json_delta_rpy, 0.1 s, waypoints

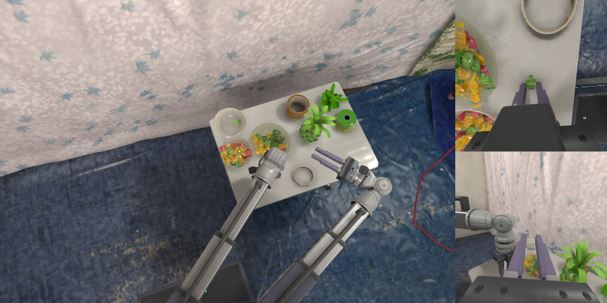R 508 -586 254, 77 64 0, 64 -77 0, 18. L 536 -445 16, -1 1 -100, -100 0 1, 20. Camera 209 -150 1457, 32 -11 -94, -32 -95 0

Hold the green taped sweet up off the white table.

{"right": {"position": {"x": 0.7, "y": 0.2, "z": 33.2}, "rotation": {"roll": -0.1, "pitch": 0.3, "yaw": 0.0}}, "left": {"position": {"x": 0.0, "y": 0.4, "z": 32.8}, "rotation": {"roll": -0.3, "pitch": 0.0, "yaw": 0.0}, "grip": 0.18}}
